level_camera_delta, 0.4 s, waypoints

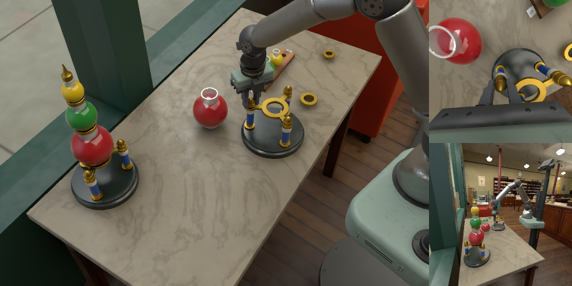R 79 948 940, 0 100 0, 91 0 41, 25. Base. Camera 1085, -2 77 64, 100 3 0

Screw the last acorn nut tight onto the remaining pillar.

R500500500500602500476 B500500500
